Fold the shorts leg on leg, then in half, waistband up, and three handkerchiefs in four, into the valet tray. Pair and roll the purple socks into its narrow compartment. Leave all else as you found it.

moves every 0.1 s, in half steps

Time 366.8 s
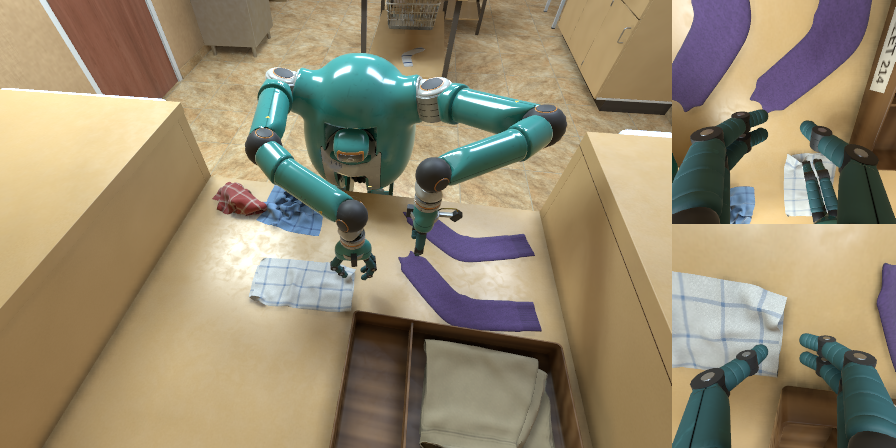C550 R506703375501600500600499504034t500473646i512525647m488525647e452636427 L548685386500600500479500402035t500527646i512475646m488475646e615623420

R490482502
hold
hold
hold
R471496508499488502500
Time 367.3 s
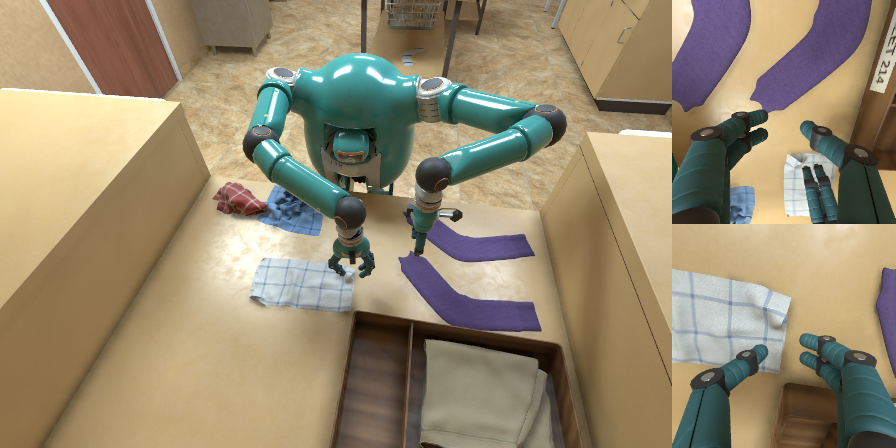C550 R505701376501600500600499505034t500473646i512525647m488525647e451635427 L548685386500600500479500402035t500527646i512475646m488475646e615623420

R444494514499478502500 L497502501
R428492517500472500500e425484511 L493502501
R428492522501468498500e426484514 L488506501
R427492521500466500500e426488518 L487506500
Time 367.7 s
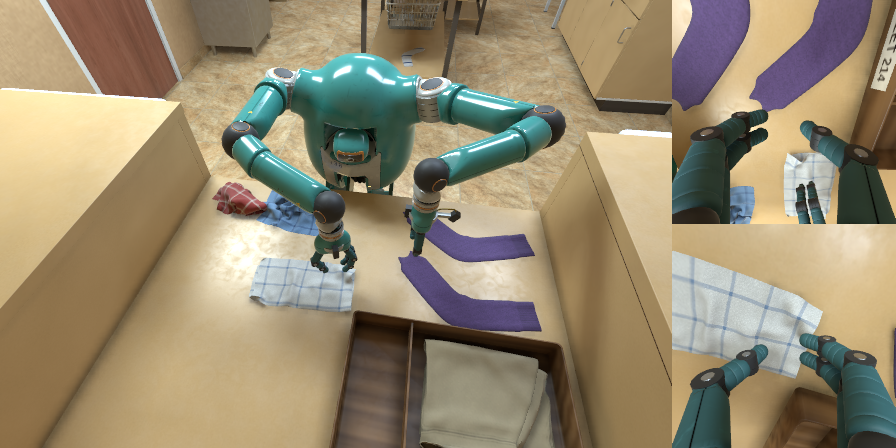C550 R491700379500600499597500525034t500473646i512525647m488525647e436632429 L547685386500600500479500402035t500527646i512475646m488475646e614623419

R427494521502466501500e429494520 L486508502
R427494521502466501500e433494522 L481510502
R428496522500464500500e435496526 L479512503
R431496521500464500500e438496529 L475510501
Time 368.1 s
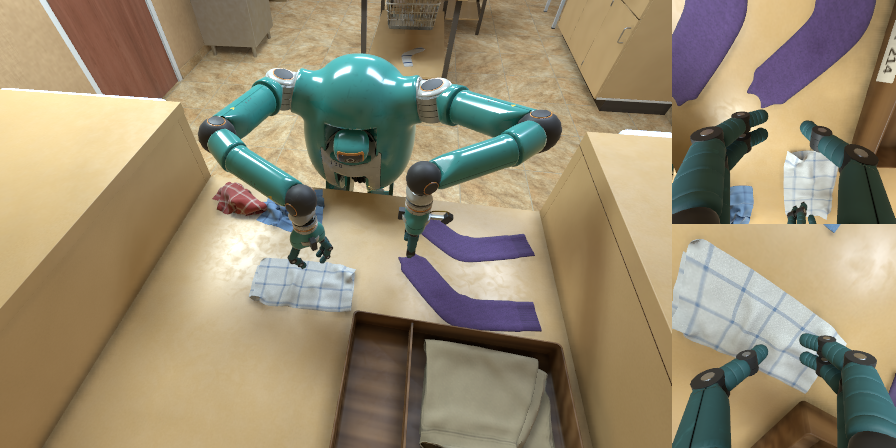C550 R476699384500600500587500549034t500473646i512525647m488525647e421631434 L543687387500600500479500402035t500527646i512475646m488475646e611624417

R434498520500464500500e445496528 L474512503
R438502520502462501500 L471516503
R441500519502462501500 L468514502500498500500
R445502519500462500500 L461516502500496500500
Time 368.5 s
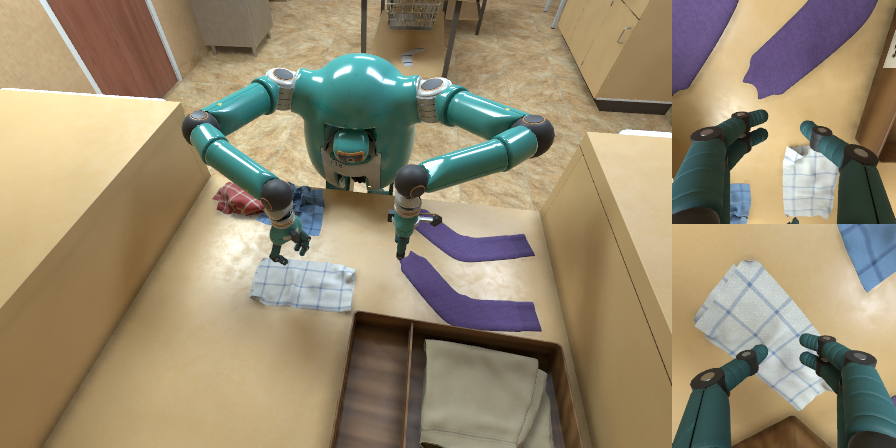C550 R462699388500600500570500571034t500473646i512525647m488525647e409630440 L537690387500600500479500402035t500527646i512475646m488475646e606626414

R447502520500462500500 L453520505
R452506520500464500500 L445522506500496500500e455508477
R454508519500464500500 L441524506e448506478
R458508517500464500500 L434524507499496502500
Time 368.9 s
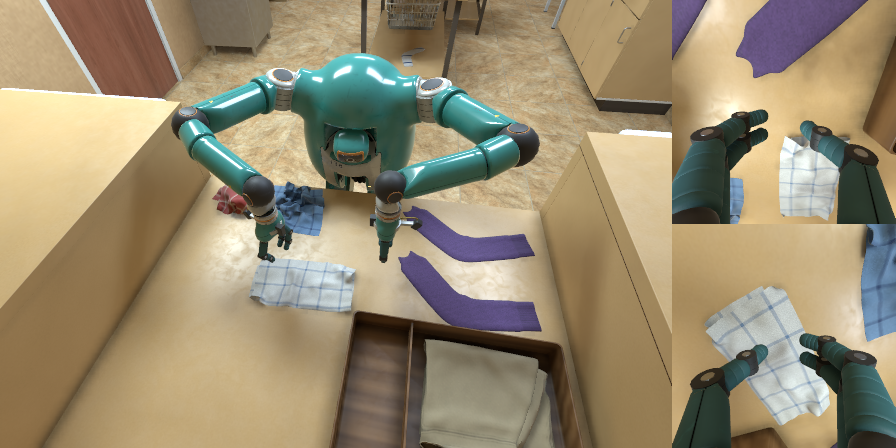C550 R451700393500600500548500588034t500473646i512525647m488525647e401631447 L525695389501600501482501402035t500527646i512475646m488475646e597628409

R461510516500466500500 L431524508
R465514516502468501500 L429528507500496500500
R468512515500468500500 L429524507
R473510513500470500500 L431524508
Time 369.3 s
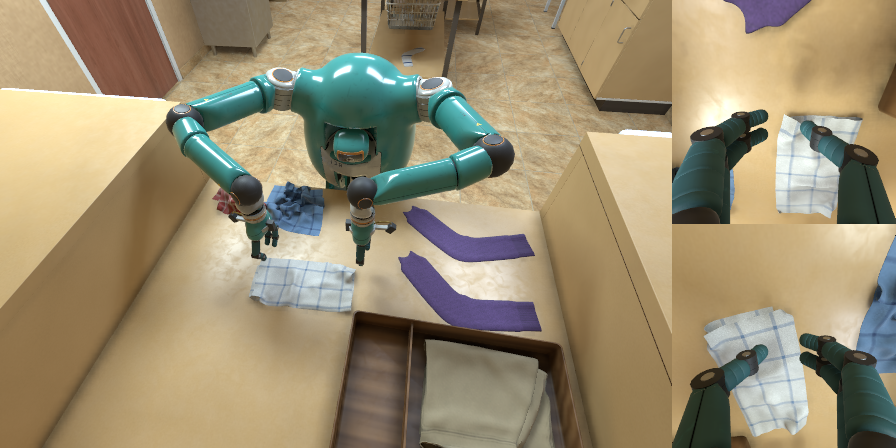C550 R443702396500600500525500597034t500473646i512525647m488525647e395632452 L510700390500600501485501401035t500527646i512475646m488475646e583631405

R478510513500474500500 L438522507497498501500
R487506507500484500500 L462514505
R496502503 L486504502500498500500
hold
